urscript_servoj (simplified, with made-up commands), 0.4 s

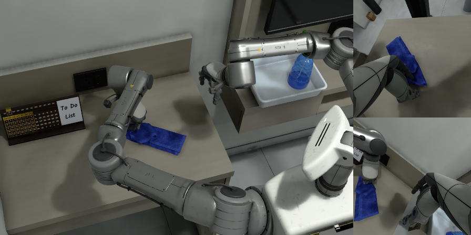R joints 93 29 -68 98 -123 85 -98, 587 104 236, 6 6 -100, 99 13 7, 48, tips 11 4 134, 16 88 136, 7 47 81, -11 43 71. L joints 58 55 -56 83 89 -88 -91, 675 368 29, 25 34 -91, 54 73 42, 19, tips 14 -25 134, 16 -75 135, 7 -46 79, -11 -43 71. Torso joints 654. Camera -442 616 1613, 55 -22 -80, -31 -95 5
right: servoj([1.6293, 0.5135, -1.1785, 1.7122, -2.1426, 1.4898, -1.7184])
right: rq_move(138)
right: set_thumb([0.011, 0.004, 0.134])
right: set_index([0.016, 0.088, 0.136])
right: set_middle([0.007, 0.047, 0.081])
right: set_ring([-0.011, 0.043, 0.071])
left: servoj([1.0106, 0.9558, -0.9839, 1.4400, 1.5558, -1.5359, -1.5867])
left: rq_move(209)
left: set_thumb([0.014, -0.025, 0.134])
left: set_index([0.016, -0.075, 0.135])
left: set_middle([0.007, -0.046, 0.079])
left: set_ring([-0.011, -0.043, 0.071])
set_torso([0.654])

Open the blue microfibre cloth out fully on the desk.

right: servoj([1.5563, 0.4526, -1.2200, 1.7800, -2.2783, 1.4114, -1.6433])
right: rq_move(192)
right: set_thumb([0.014, 0.020, 0.134])
right: set_index([0.016, 0.075, 0.136])
right: set_middle([0.006, 0.047, 0.081])
right: set_ring([-0.010, 0.043, 0.071])
left: servoj([1.0443, 0.9798, -0.9580, 1.4598, 1.5984, -1.5832, -1.5283])
left: rq_move(205)
left: set_thumb([0.014, -0.026, 0.134])
left: set_index([0.016, -0.078, 0.135])
left: set_ring([-0.011, -0.044, 0.071])
